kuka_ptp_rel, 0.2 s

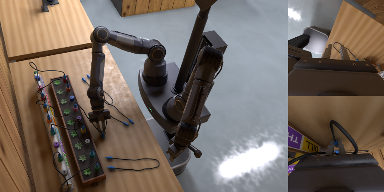R joints 9 68 37 93 141 -23 134, 488 95 16, 5 64 -76, -100 7 0, 14. L joints 103 -14 53 119 -2 54 -119, 250 430 182, 0 0 -100, 94 33 0, 28. Torso joints 501. Base. Camera 767 863 1326, -35 -54 -76, -90 41 13

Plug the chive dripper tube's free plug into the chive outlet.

R: PTP_REL {A1 -0.48, A2 -1.07, A3 -0.14, A4 0.70, A5 0.23, A6 -0.13, A7 0.74}
R: GRIP(0.0)
L: PTP_REL {A1 0.00, A2 0.00, A3 -0.05, A4 0.03, A5 0.02, A6 -0.04, A7 -0.05}
